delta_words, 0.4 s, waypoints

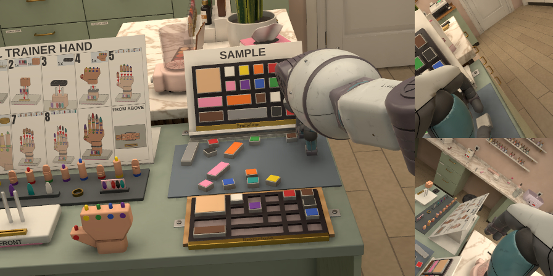R 41 161 1406, 0 100 0, -100 0 -2, 119, tips 21 -14 152, 30 130 154, 6 130 155. L 171 655 1208, 1 100 0, -6 0 -100, 14, tips 24 -34 133, 26 -82 135, 9 -54 93. Camera 628, -4 45 89, 100 10 0

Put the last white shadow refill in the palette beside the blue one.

R right 0 L right 0 close 9t500495500i500508500m500500500
